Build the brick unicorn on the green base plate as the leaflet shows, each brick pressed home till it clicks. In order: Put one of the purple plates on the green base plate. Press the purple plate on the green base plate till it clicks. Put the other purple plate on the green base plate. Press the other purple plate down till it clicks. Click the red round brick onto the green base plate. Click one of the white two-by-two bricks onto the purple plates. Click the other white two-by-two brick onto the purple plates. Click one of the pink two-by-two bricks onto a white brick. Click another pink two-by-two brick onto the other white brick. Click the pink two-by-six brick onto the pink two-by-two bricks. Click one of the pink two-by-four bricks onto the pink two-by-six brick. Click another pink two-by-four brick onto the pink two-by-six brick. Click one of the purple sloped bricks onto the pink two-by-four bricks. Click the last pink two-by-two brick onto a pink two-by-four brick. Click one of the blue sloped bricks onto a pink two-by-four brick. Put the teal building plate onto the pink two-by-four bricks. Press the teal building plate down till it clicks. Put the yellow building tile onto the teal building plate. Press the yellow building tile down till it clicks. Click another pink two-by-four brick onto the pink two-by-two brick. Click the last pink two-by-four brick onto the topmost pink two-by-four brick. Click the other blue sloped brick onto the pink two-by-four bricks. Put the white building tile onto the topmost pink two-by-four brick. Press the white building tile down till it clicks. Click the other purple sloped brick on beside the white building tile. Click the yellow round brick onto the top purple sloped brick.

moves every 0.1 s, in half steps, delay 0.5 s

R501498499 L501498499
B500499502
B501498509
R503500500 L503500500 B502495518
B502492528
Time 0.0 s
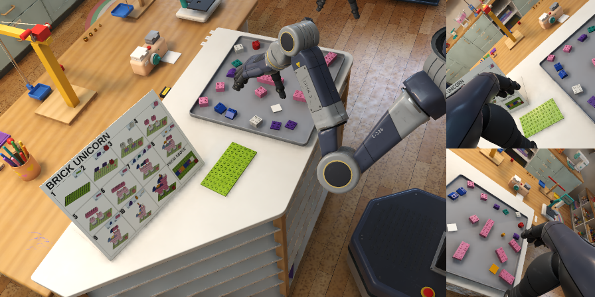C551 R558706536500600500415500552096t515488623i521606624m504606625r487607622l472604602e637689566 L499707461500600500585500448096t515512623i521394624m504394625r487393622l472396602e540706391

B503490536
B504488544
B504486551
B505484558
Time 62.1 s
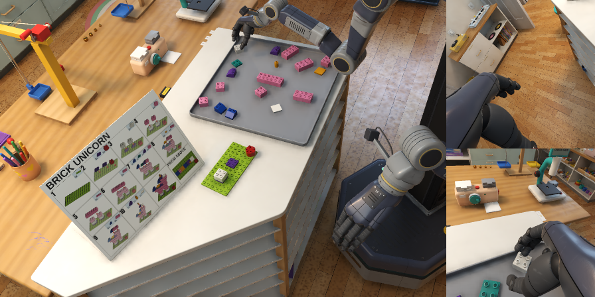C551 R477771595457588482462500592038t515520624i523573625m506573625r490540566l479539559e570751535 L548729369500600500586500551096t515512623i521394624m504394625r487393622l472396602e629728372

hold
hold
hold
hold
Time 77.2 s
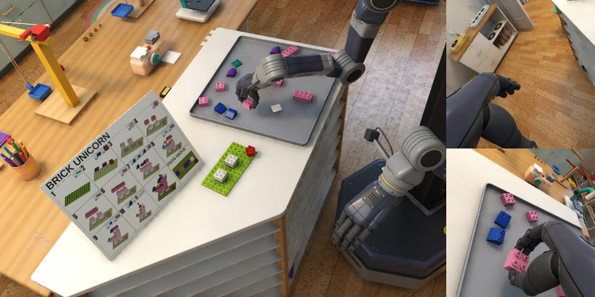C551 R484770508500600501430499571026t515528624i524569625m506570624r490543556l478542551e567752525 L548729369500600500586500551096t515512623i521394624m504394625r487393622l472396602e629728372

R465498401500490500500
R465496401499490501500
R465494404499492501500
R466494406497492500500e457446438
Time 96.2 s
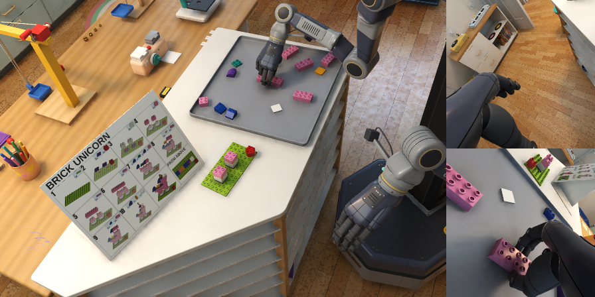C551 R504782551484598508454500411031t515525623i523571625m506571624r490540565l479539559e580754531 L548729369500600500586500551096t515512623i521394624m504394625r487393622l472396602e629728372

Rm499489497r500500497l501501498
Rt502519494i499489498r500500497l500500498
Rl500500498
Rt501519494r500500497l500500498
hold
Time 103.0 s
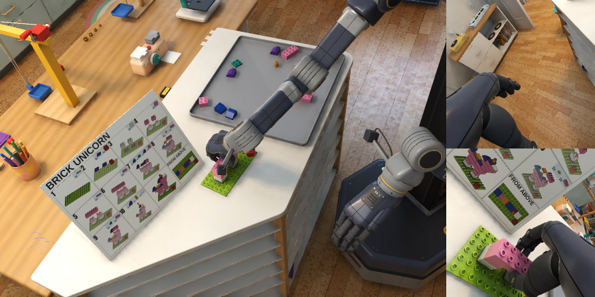C551 R465771451508598516415498552030t514525624i523571625m506571625r490543556l478542551e533727491 L547729368500600500586500551096t515512623i521394624m504394625r487393622l472396602e629728372

R519458529497504500500r500499506l500500503
R536472557497508500500l500500503
R549490579499512501500
R555502590497514503500r500500502l501500502e533554566
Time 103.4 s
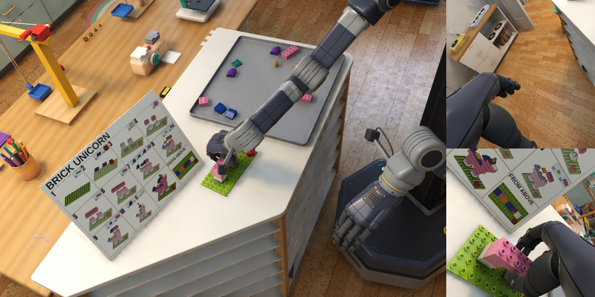C551 R465771451508598516415498552036t514522624i523573625m506573625r490542557l478541552e533727492 L548729368500600500586500552096t515512623i521394624m504394625r487393622l472396602e629728372

R559506594496514501500
R559504594497512500500
R559504594499514501500l500499501
R559504594499514501500
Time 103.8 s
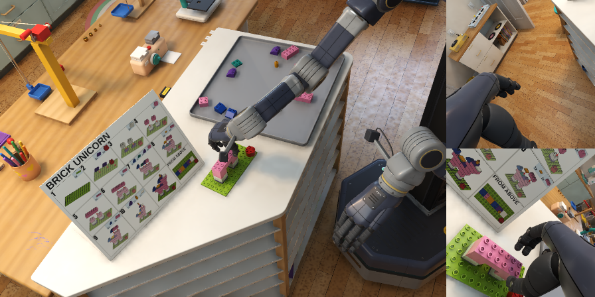C551 R469763457508599514416499555042t515518625i524575625m506575625r490540564l478540557e534730497 L548729368500600500586500551096t515512623i521394624m504394625r487393622l472396602e629728372

R559502594499514501500
R559502594499514501500
R559502594499512501500
R559500594499512501500
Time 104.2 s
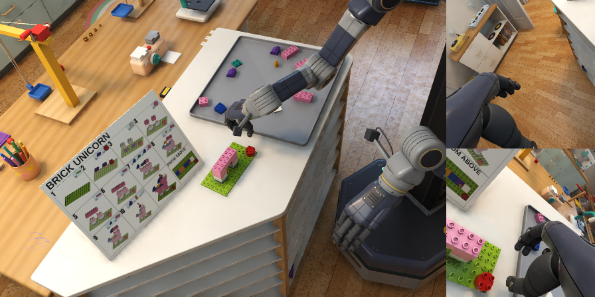C551 R481763477507599511422499562042t515518625i524575625m506575625r490540566l479540559e544742511 L548729369500600500586500551096t515512623i521394624m504394625r487393622l472396602e629728372

R559500594499514501500
R558500593499514501500
R558502593499514501500
R558502593499514504500
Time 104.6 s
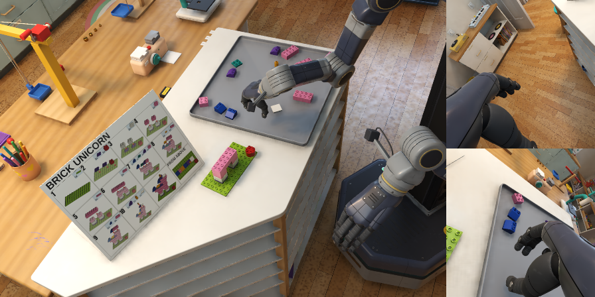C551 R493764497506600508429499570042t515518625i524575625m506575625r490540566l478539560e560751520 L548729369500600500586500551096t515512623i521394624m504394625r487393622l472396602e629728372

R559504591499514504500
R561504592500512503500
R559506594499512501500
R558508593497514503500e552482453
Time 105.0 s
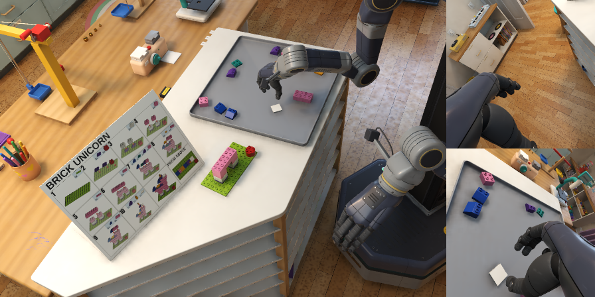C551 R506764517506600505436500577042t515518625i524575625m506575625r490540566l478539560e580754522 L548729369500600500586500551096t515512623i521394624m504394625r487393622l472396602e629728372

R556512591499514504500e540482450
R555516587500512503500e528484454
R549520576500512503500e515488464
R542522563500510503500
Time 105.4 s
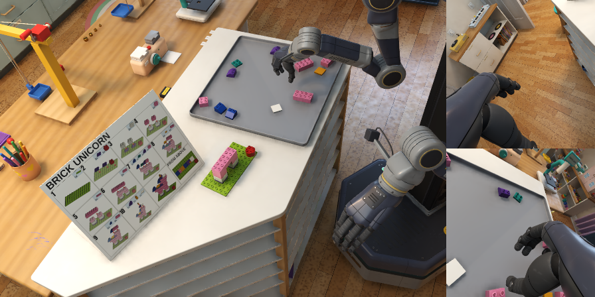C551 R519765537504600503444500583042t515518625i524575625m506575625r490540566l478539560e600753517 L548729369500600500586500551096t515512623i521394624m504394625r487393622l472396602e629728372

R532520550500508503500
R523514536
R514508520500504500500
R504502507500502500500
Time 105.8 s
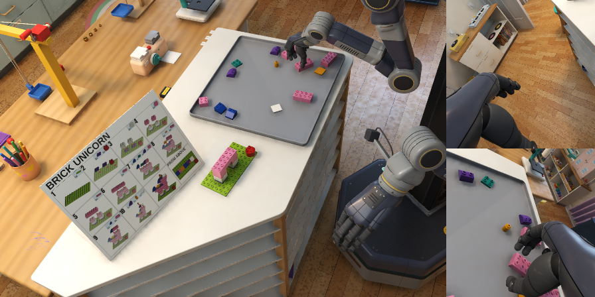C551 R531767556502600501452500588042t515518625i524575625m506575625r490540566l478539560e609749506 L548729368500600500586500551096t515512623i521394624m504394625r487393622l472396602e629728372

hold
hold
R500520500
R500542500t500504500i500496500m500497501
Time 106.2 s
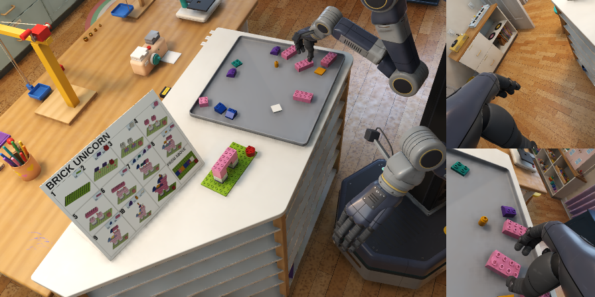C551 R538771567500600500457500590042t515518625i524575625m506575625r490540566l478539560e609748502 L548729369500600500586500551096t515512623i521394624m504394625r487393622l472396602e629728372

R500548500t501506499i500497500m500498500
R501544501t500503500m500498500
R503526500t500506499i499497499m500497499r500501499
R501508501t500499500i500499500m500499500r500501500
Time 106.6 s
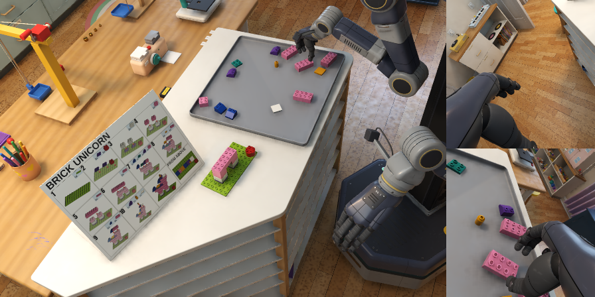C551 R538772568500600500458500591042t515518625i524575625m506575625r490540566l478539560e609748502 L548729368500600500586500551096t515512623i521394624m504394625r487393622l472396602e629728372

hold
Rt500502500i500498500m500497500
Ri500496500m500496500
Ri500496500m500496500
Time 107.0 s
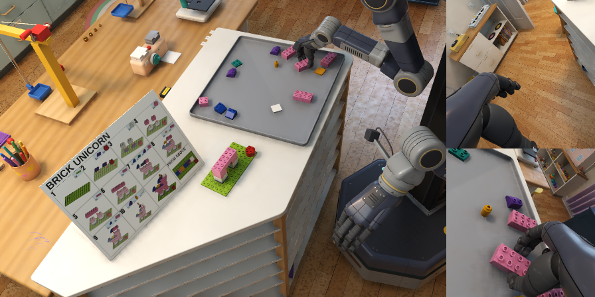C551 R538782568500600500458500591034t515523624i524572625m506573625r490540566l478539560e612747500 L548729368500600500586500551096t515512623i521394624m504394625r487393622l472396602e629728372

Rt500499500i500501500m500501500
Rt500508498i499498499m500497499r500500499l501501499
Rt501516496i499494498m500494497r500500497l501500497
Rt502521495i499490498m500490497l501500497
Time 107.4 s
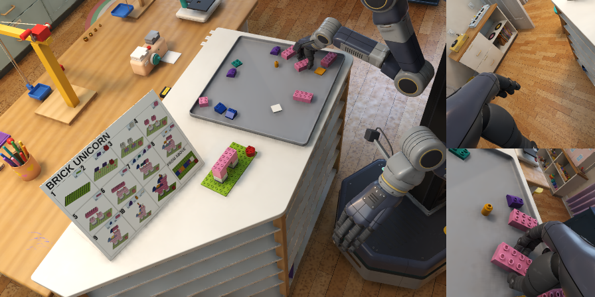C551 R538782568500600500458500591031t515524624i524570625m506570625r490541566l478539560e612746500 L548729368500600500586500551096t515512623i521394624m504394625r487393622l472396602e629728372

Rt502519495i499490498r500500497l501500497
Ri499489498m500490497r500500497l501500497
Rr500500497
Rr500500497l500500498
R501496501
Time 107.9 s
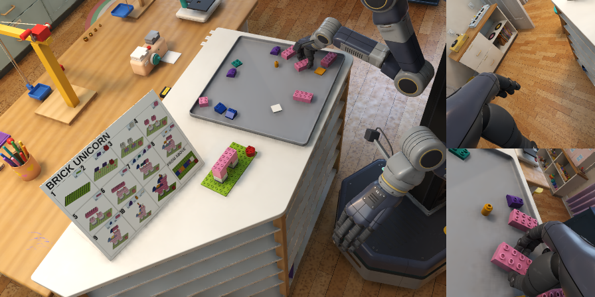C551 R538782568500600500458500591027t515526624i523569625m506569625r490541565l479539558e612746500 L548729368500600500586500551096t515512623i521394624m504394625r487393622l472396602e629728372

R501476501500498500500r500501497l500501498
R500452500
R496430493500494500500
R487422482500492500500r499501499l500501499
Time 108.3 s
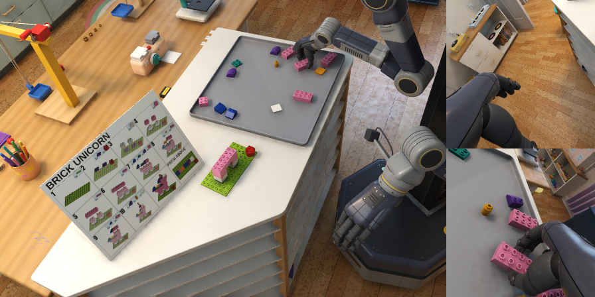C551 R538782568500600500458500591026t515527624i524568625m506568625r490540561l480539555e612746500 L548729368500600500586500551096t515512623i521394624m504394625r487393622l472396602e629728372

R471434455500490500500
R455454428500488500500
R446474414499488499500t502519494i499490497r500501499l500501499
R444486412499488499500
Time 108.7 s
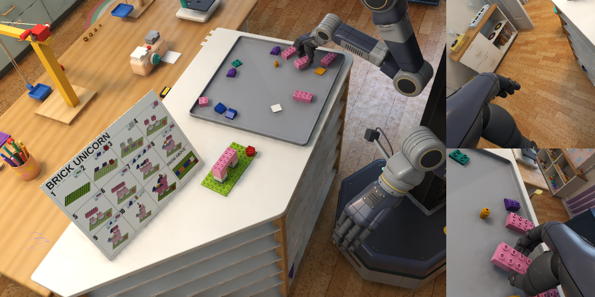C551 R538777568500600500457500590026t515527624i524568625m507568625r491541558l479540552e611747501 L548729369500600500586500551096t515512623i521394624m504394625r487393622l472396602e629728372

R442492410500488500500
R444496409499488501500
R442498407499488501500
R442498407499488499500
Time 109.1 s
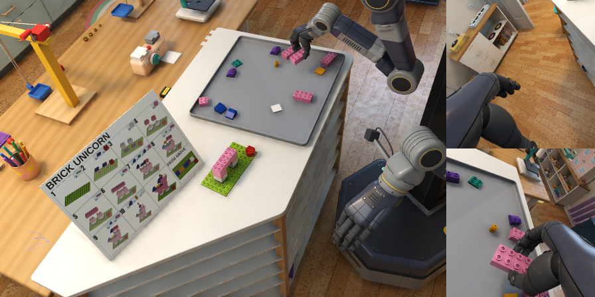C551 R532763558500600501450499587026t515527624i524568625m507568625r490542557l479541552e608750507 L548729369500600500586500551096t515512623i521394624m504394625r487393622l472396602e629728372

R442498410499488499500
R442498410499488501500
R444498409499488501500
R444498409497488500500e404490510
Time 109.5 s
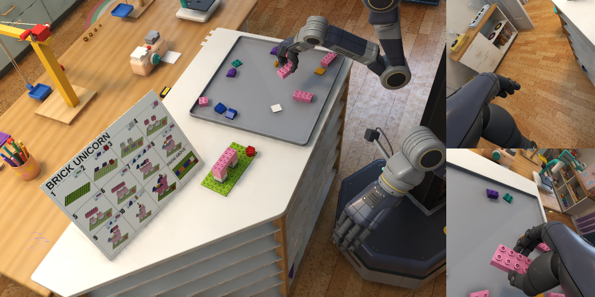C551 R519761538500600501443499582026t515527624i524568625m507568625r490542556l478542551e600753516 L548729369500600500586500551096t515512623i521394624m504394625r487393622l472396602e629728372

R444498409497488500500
R442498410500488500500
R442498407500488500500
R444498409497488500500
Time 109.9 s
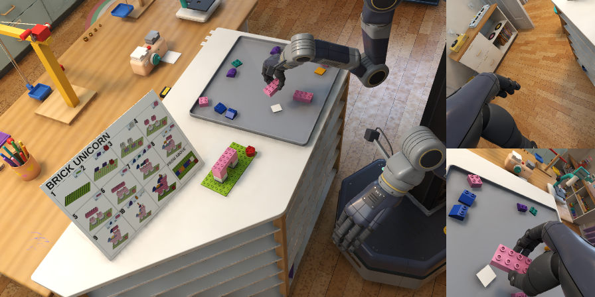C551 R506760518500600501436499577026t515527624i524568625m507568625r490542556l478542551e583754522 L548729369500600500586500551096t515512623i521394624m504394625r487393622l472396602e629728372

R444498409497488500500
R442498410499488501500
R442498410499488501500
R442498410499488501500
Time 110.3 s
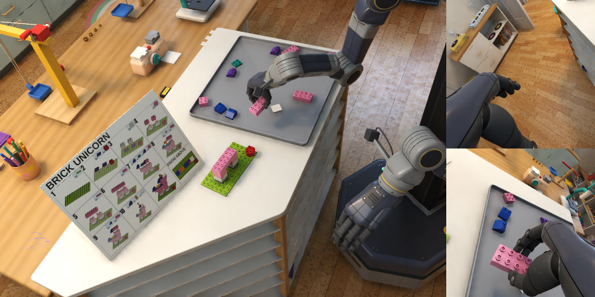C551 R494760497500600501429499571026t515527624i524568625m507568625r490542556l478542551e562751522 L548729369500600500586500551096t515512623i521394624m504394625r487393622l472396602e629728372

R442496410499488501500
R445496413496488501500e454448447
R451498421496488501500e461448451
R459502436499490501500
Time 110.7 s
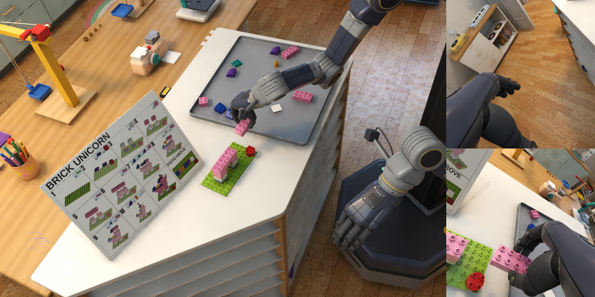C551 R481760477500600501424499565026t515527624i524568625m507568625r490542556l478542551e546744513 L548729369500600500586500551096t515512623i521394624m504394625r487393622l472396602e629728372

R474512461499494501500
R488524486
R497520500
R500508503
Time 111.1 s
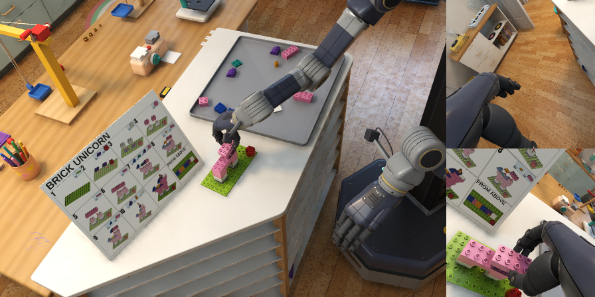C551 R468760457500600501418499558026t515527624i524568625m507568625r490542556l478542551e535733501 L548729368500600500586500552096t515512623i521394624m504394625r487393622l472396602e629728372

hold
hold
hold
hold
